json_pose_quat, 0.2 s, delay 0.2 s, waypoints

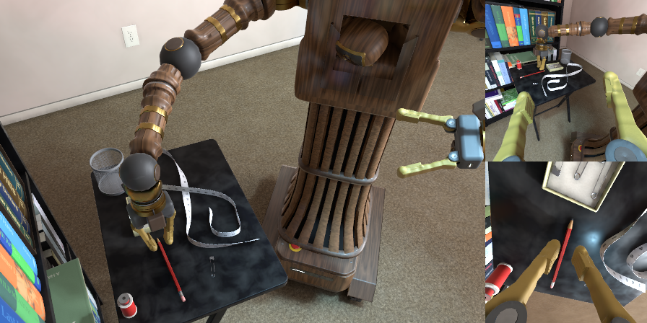R 605 -350 261, 5 6 -100, -71 71 1, 20. L 420 93 522, 8 -97 -23, -91 -16 39, 100. Camera 1014 -31 1020, -66 -21 -72, -30 95 1
{"right": {"position": [0.605, -0.350, 0.261], "rotation": [0.037, -0.382, 0.923, 0.020], "gripper": 0.020}, "left": {"position": [0.420, 0.093, 0.522], "rotation": [0.504, 0.673, -0.404, 0.361], "gripper": 0.100}}

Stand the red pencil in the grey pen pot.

{"right": {"position": [0.609, -0.347, 0.237], "rotation": [0.036, -0.382, 0.923, 0.017]}, "left": {"position": [0.421, 0.093, 0.521]}}
